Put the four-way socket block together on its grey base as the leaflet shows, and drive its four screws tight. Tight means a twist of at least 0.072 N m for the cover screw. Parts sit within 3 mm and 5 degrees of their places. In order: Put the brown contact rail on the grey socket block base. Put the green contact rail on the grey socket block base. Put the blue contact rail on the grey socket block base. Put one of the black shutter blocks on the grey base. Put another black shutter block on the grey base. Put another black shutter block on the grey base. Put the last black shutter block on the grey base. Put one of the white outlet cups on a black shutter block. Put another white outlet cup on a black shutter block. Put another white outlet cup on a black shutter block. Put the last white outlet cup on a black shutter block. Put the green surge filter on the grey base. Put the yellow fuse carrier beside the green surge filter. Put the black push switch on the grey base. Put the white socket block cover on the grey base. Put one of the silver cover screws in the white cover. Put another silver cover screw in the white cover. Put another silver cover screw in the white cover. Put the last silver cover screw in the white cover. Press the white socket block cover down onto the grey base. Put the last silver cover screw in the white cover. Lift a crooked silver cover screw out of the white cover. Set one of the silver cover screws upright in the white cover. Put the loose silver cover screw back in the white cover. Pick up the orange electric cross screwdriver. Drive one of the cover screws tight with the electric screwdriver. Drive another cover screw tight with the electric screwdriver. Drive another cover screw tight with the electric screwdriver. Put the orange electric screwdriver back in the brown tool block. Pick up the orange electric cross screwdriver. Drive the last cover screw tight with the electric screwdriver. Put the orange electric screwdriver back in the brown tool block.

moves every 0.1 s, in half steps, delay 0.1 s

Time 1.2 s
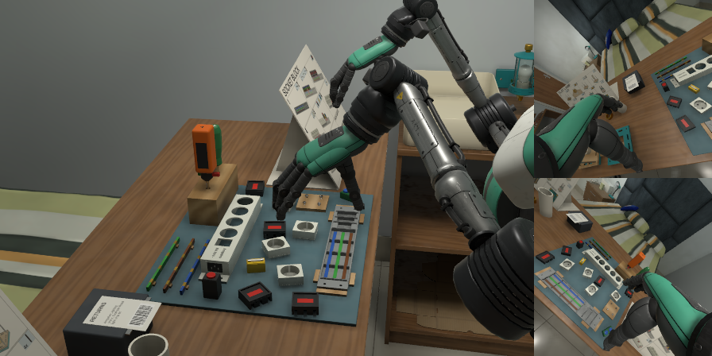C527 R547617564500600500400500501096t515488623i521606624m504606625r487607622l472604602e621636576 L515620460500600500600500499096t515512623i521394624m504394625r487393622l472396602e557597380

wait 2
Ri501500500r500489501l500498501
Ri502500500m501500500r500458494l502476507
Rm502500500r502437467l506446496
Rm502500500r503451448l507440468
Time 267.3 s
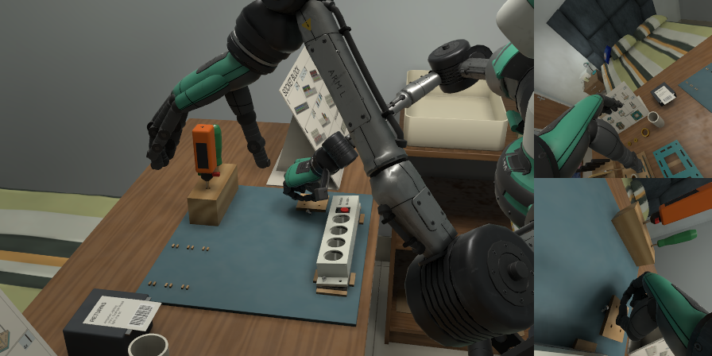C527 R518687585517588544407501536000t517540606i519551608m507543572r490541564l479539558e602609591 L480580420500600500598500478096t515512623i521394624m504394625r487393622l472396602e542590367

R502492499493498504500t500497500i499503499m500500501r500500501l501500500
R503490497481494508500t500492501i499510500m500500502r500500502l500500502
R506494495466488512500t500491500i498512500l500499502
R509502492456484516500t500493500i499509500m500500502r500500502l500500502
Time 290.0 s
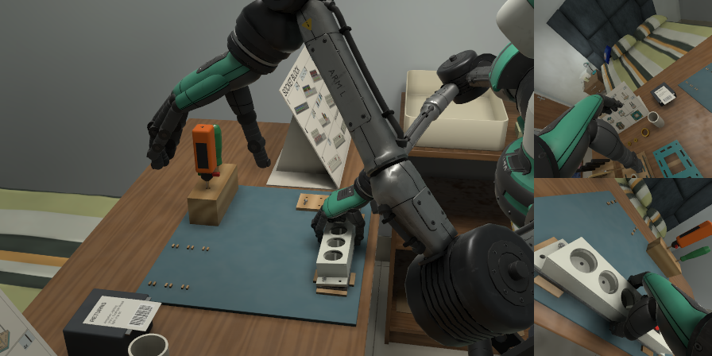C527 R534688541508598516403504522054t515513624i524582625m506582625r490540562l479539556e608615591 L480580420500600500598500479096t515512623i521394624m504394625r487393622l472396602e542590367

Rr500500497l500500498
Rr500500497l500500498
hold
R500498500r499501498l500501498
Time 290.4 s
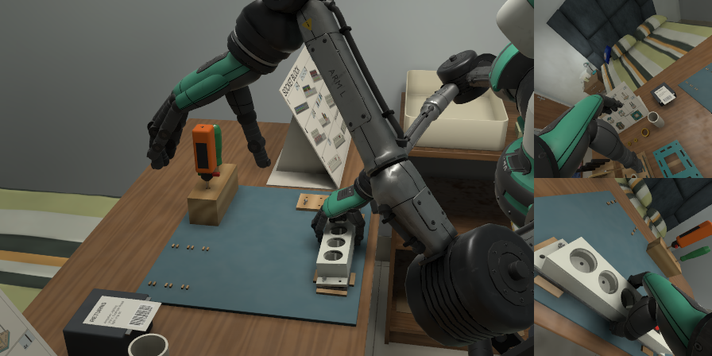C527 R534688541508598516403504522054t515513624i524582625m507582625r491540558l479539553e608615591 L480580421500600500598500479096t515512623i521394624m504394625r487393622l472396602e542590367

R497498500499500498500
hold
R497498500500500500500r500501499l500501499
R498500501503500503500
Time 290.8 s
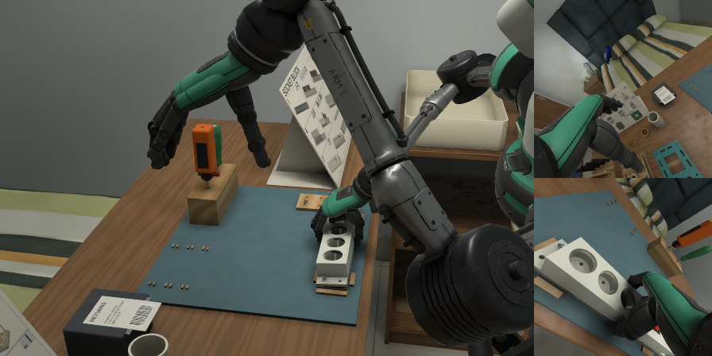C527 R534688542509598516403505522054t515512624i524581625m507582625r490541557l478541552e607615591 L480580421500600500598500478096t515512623i521394624m504394625r487393622l472396602e542590367

R500500500502500506500
R502500499501500507500r500502499
R504500499501500507500
R504502499501500507500
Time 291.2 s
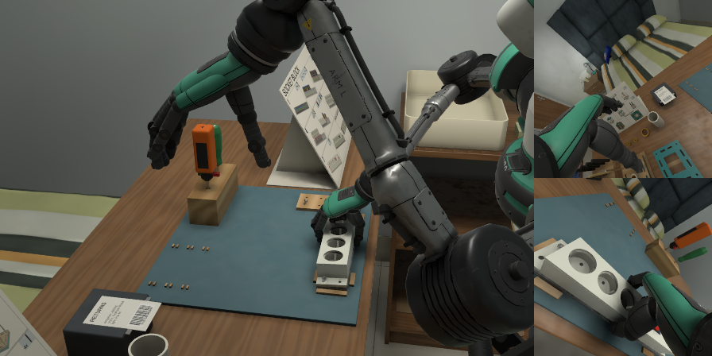C527 R534688541505598517403501522054t515512624i524581625m507581625r490543556l478541551e608615591 L480580420500600500598500479096t515512623i521394624m504394625r487393622l472396602e542590367

R504502499502500509500
R504502499
R504504499501500504500
R503504500
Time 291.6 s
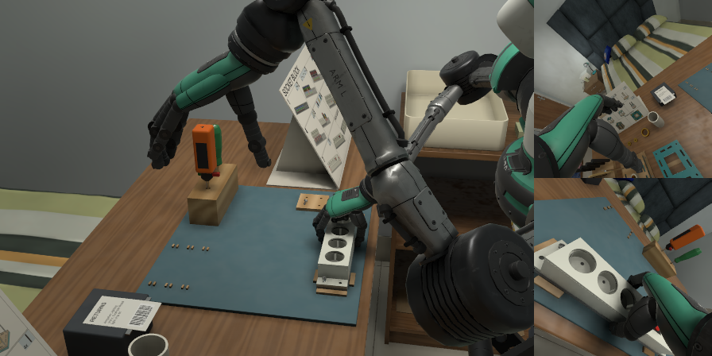C527 R534688541500598518403496522054t515512624i524581625m507581625r490543556l478541551e609616591 L480580420500600500598500479096t515512623i521394624m504394625r487393622l472396602e542590367

hold
hold
hold
R500502503500498500500
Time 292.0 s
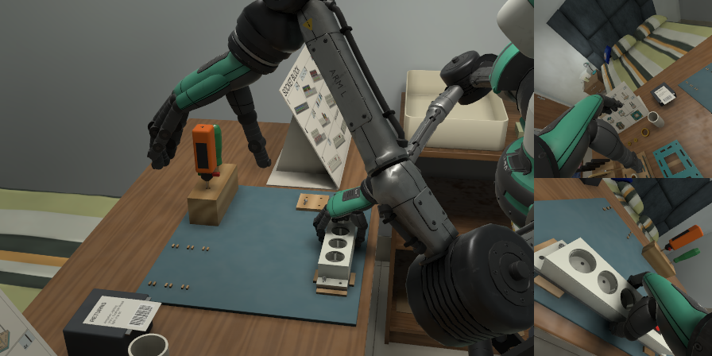C527 R534688541499598518403495522054t515512624i524581625m507581625r490543556l478541551e610616591 L480580420500600500598500479096t515512623i521394624m504394625r487393622l472396602e542590367

hold
hold
R498504501
hold
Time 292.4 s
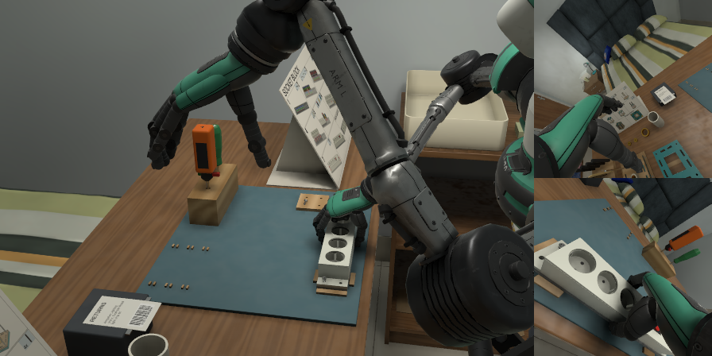C527 R534688541499598518403495522054t515512624i524581625m507581625r490543556l478541551e610615591 L480580420500600500598500479096t515512623i521394624m504394625r487393622l472396602e542590367

hold
R501506502
hold
hold
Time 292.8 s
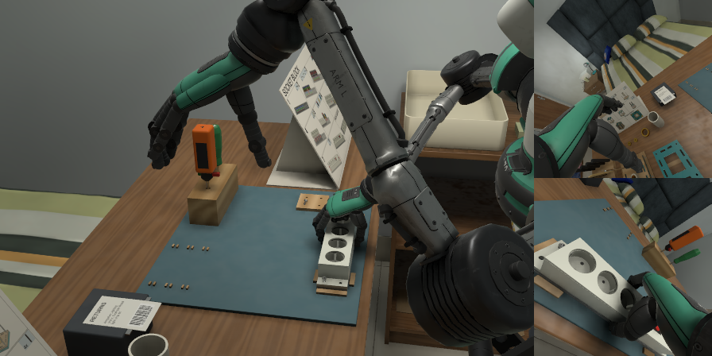C527 R534688541499598518402495522054t515512624i524581625m507581625r490543556l478541551e610615591 L480579420500600500598500479096t515512623i521394624m504394625r487393622l472396602e542590367

R501502502
R501500502
R500498500
R500496500
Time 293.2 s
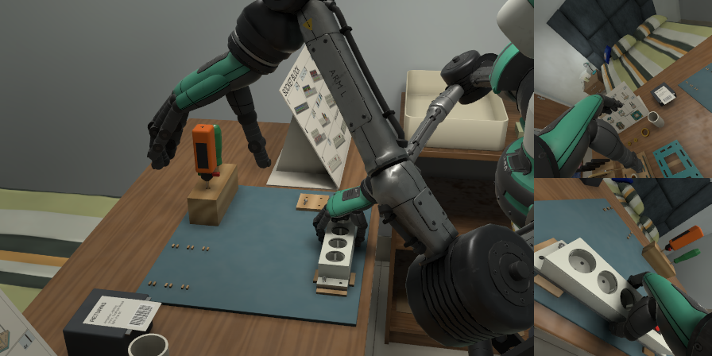C527 R534688542499598518402495522054t515512624i524581625m507581625r490543556l478541551e610615592 L480580420500600500598500479096t515512623i521394624m504394625r487393622l472396602e542590367

hold
R501498502498500501500
Re500492503
R498502501
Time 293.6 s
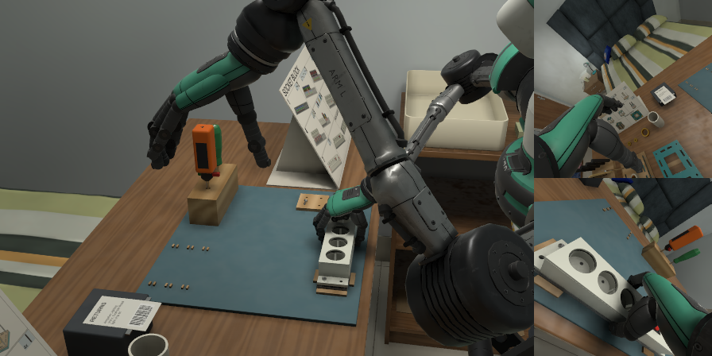C527 R534688542499598518403495522054t515512624i524581625m507581625r490543556l478541551e610615592 L480580420500600500598500479096t515512623i521394624m504394625r487393622l472396602e542590367

R498502501497500500500
R500504500
R500506500
R500506500
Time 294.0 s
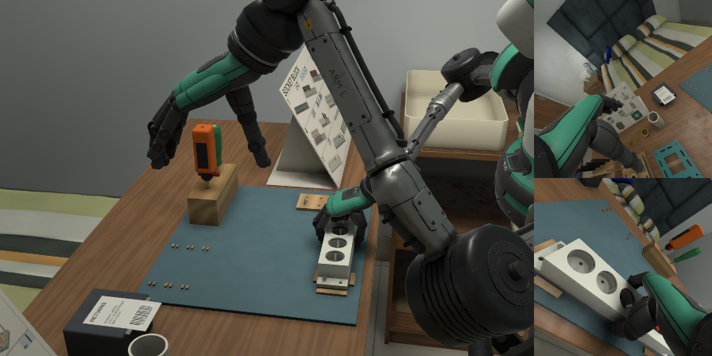C527 R534688542499599516403495522054t515512624i524581625m507581625r490543556l478541551e610614592 L480579420500600500598500479096t515512623i521394624m504394625r487393622l472396602e542590367

hold
R501508502
hold
hold
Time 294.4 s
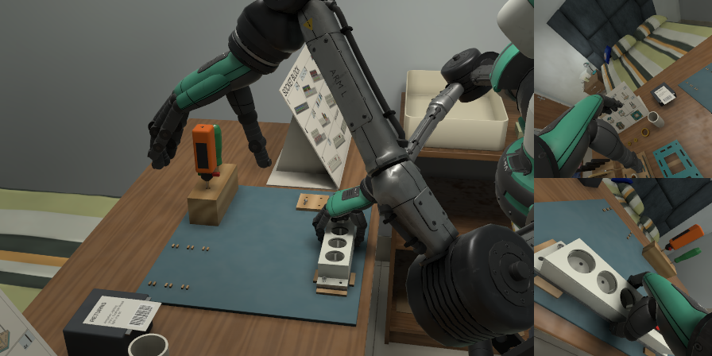C527 R534688542499599516403495522054t515512624i524581625m507581625r490543556l478541551e610614592 L480579420500600500598500478096t515512623i521394624m504394625r487393622l472396602e542590367

R501504502
R501502502t501521497i499490499m500490498
Rt500507500i500497500m500496500
R500502500t500499500i500501500m500501500
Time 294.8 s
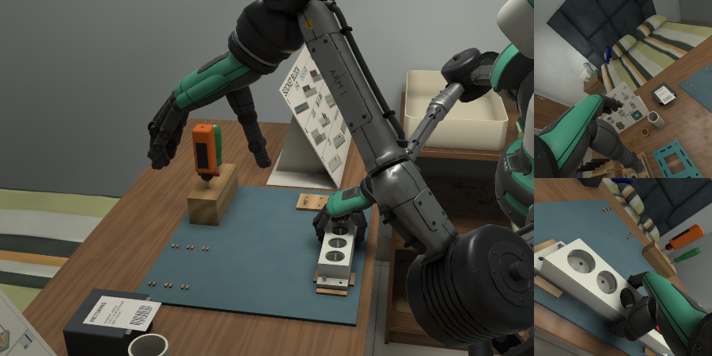C527 R534688542499599516403495522055t515512624i524581625m507581625r490543556l478541551e610614592 L480580420500600500598500479096t515512623i521394624m504394625r487393622l472396602e542590367

Rt500499500i500501500m500501500
Rt500499500i500502500m500502500
Rt500498500i500502500m500502500
Rt500494500i500505500m500505500r500499501l500499501
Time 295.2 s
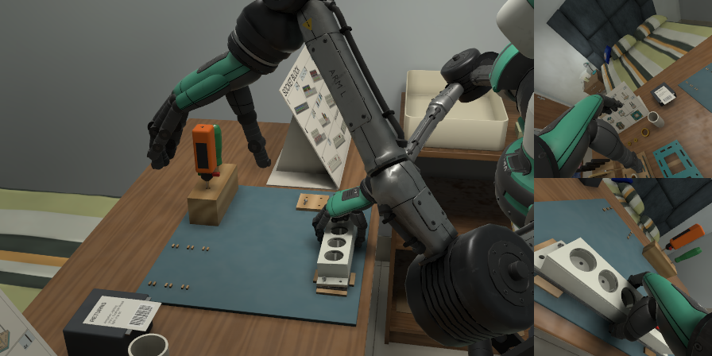C527 R534688542499599516403495522059t515509624i524583625m507584625r490543556l478541551e610614592 L480580420500600500598500479096t515512623i521394624m504394625r487393622l472396602e542590367

Rt500490500i500510500m500510500r500499502l501498503
Rt500492500i500508500m500508500r500498506l501498505
Rt500496500r500499504
R500498500r500499507
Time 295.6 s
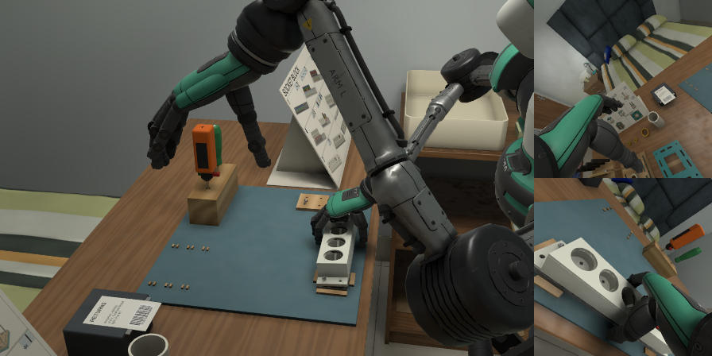C527 R534688542499599516403495522078t515500624i524593625m507593626r490541560l479539555e610614592 L480579420500600500598500479096t515512623i521394624m504394625r487393622l472396602e542590367

R501486502l500500502
R501474504t500501500r500499504
R505472525497500500500l500500502
R510480544494500499500
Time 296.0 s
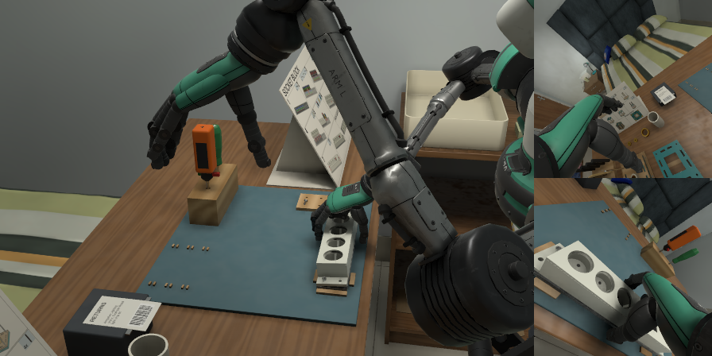C527 R534685542499599516403495522078t515500624i524593625m507593625r490540566l479539558e611613592 L480580420500600500598500479096t515512623i521394624m504394625r487393622l472396602e542590367

R513486557492500499500l500500502
R513490559489500499500
R513492562489500499500
R513492562489500499500
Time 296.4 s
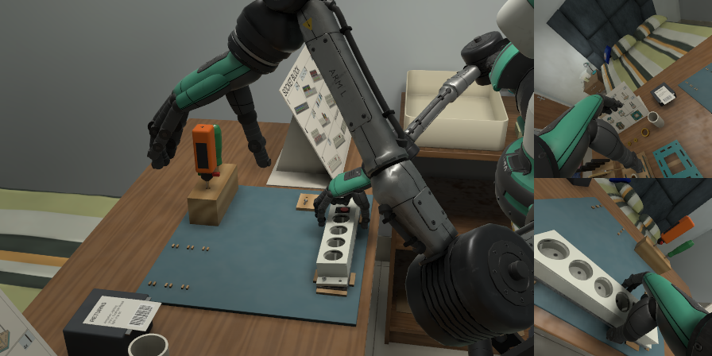C527 R537682553499600510403497522078t515500624i524593625m507593625r490540566l478539560e621606595 L480579421500600500598500478096t515512623i521394624m504394625r487393622l472396602e542590367

R513492562490500498500
R511492561490500498500
R511494554492500499500
R509498542493500501500
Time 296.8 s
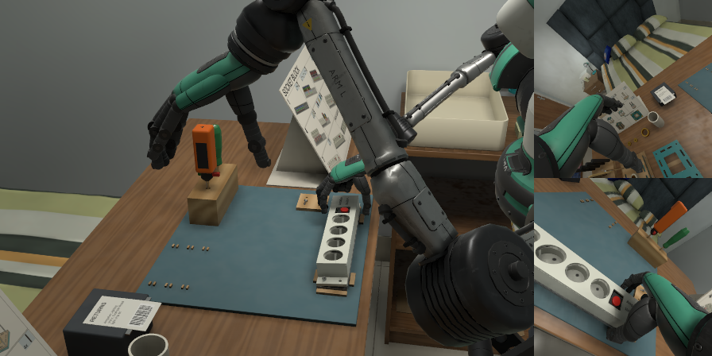C527 R540681565500600503402500522078t515500624i524593625m507593625r490540566l478539560e631598595 L480580420500600500598500479096t515512623i521394624m504394625r487393622l472396602e542590367

R506500523
R502500509
hold
hold
R498500501498500494500t500502500i500499500m500499500
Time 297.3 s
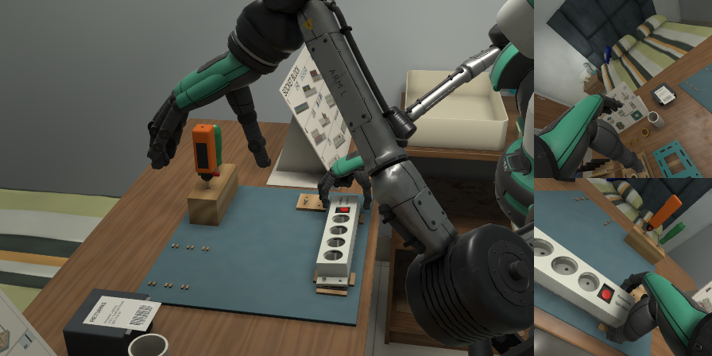C527 R541681569500600501402500522078t515500624i524593625m507593625r490540566l478539560e635596594 L480580420500600500598500479096t515512623i521394624m504394625r487393622l472396602e542590367

R497500500497500490500t500508501i500496501m499496500r500501499l501500499
R494498502497500487500t500502500i500499500m500499500r500501500l501500500
R496498501497500487500t500508500i500496500m500496499r500500499l500500499
R497498500498500491500t500498500i500500499m500500499r500500501l500500501
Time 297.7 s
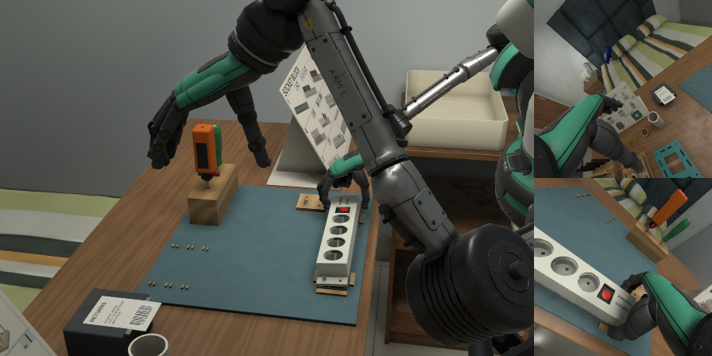C527 R540681569506600499403506522070t515505625i524591626m506591625r490540565l479539559e633597595 L480579421500600500598500479096t515512623i521394624m504394625r487393622l472396602e542590367

Rt500497500m500501500
Ri500502500
Rt500500499i500496500m500497500
Rt500502499i500494500m500495500
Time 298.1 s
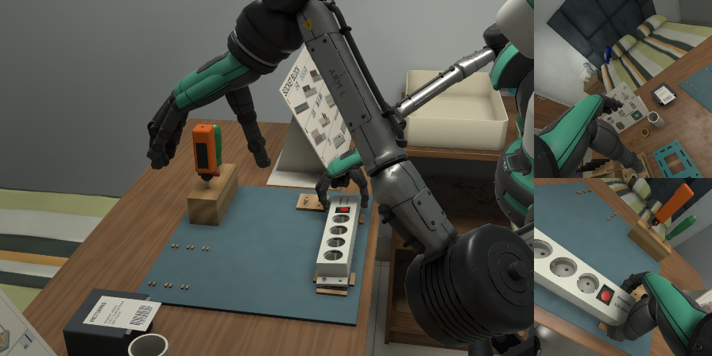C527 R540681569509600498403510522072t515504625i524591625m506591625r490540566l479539560e632597595 L480580420500600500598500479096t515512623i521394624m504394625r487393622l472396602e542590367

Rt500504500i500494500m500495500l500500499
Rt500506500i500494500m500495500
Ri500494500m500495500
Rt500504500i500499500m500495500
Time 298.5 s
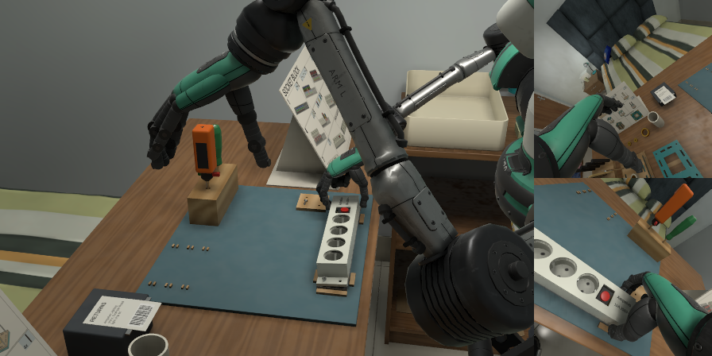C527 R540681569509600498403510522062t515508624i524584625m506585625r490540566l479539559e632597595 L480580420500600500598500479096t515512623i521394624m504394625r487393622l472396602e542590367

Rt500505500i500501500m500495500
Rt500506500i499496500m500498500r500500499
Rt501517499i499490500m500493499r500500497l500500498
Rt502527495i499485498m500487497l501500497
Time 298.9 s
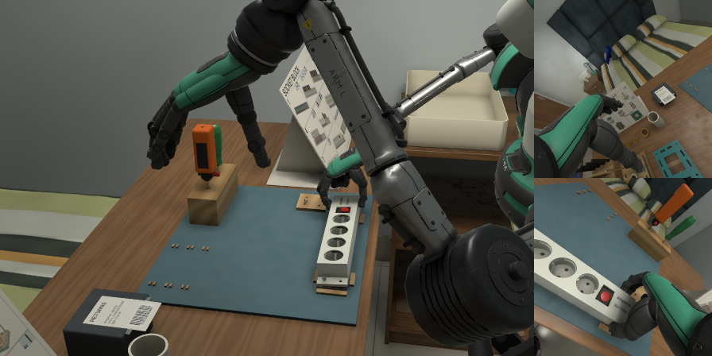C527 R540681569509600498403509522057t515511624i524583625m506583625r490540566l479539559e632597595 L480580420500600500598500479096t515512623i521394624m504394625r487393622l472396602e542590367

Rt502528495i499484498m499486497r500500497
Rt502529494i499483498m499484497r500500497l501501497
hold
Rr499500497l500500498
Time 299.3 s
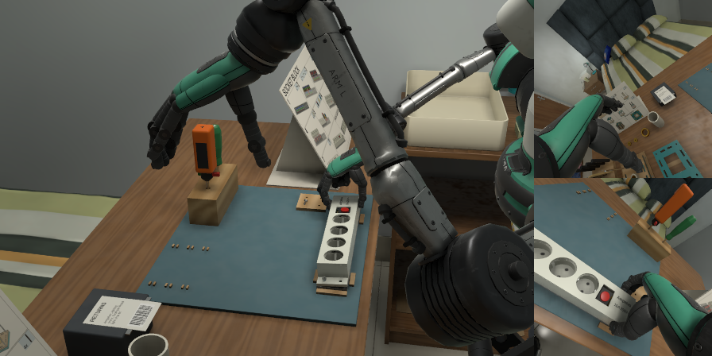C527 R540681569509600498403510522054t515513625i524582625m506582625r491540562l479539556e632597595 L480580421500600500598500479096t515512623i521394624m504394625r487393622l472396602e542590367

Rr499500497l500500498
hold
R500498500m500485496r500501497l500501498
R500496500502500499500
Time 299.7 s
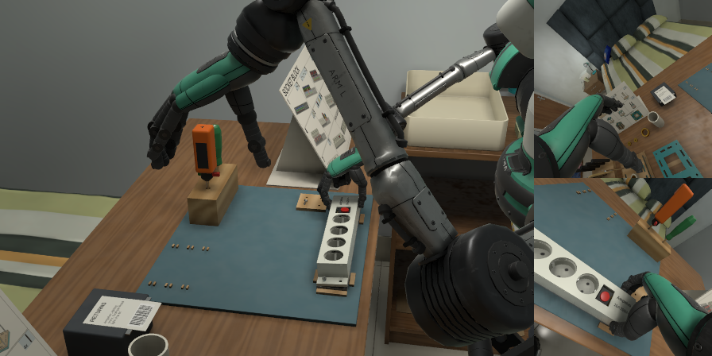C527 R540681569509600498403509522054t515513624i524582625m506582625r490540559l479540553e632597595 L480580420500600500598500479096t515512623i521394624m504394625r487393622l472396602e542590367

R500492500
R500490497503500500500r500501499l500501499
R500492497504500502500
R503494497504500505500
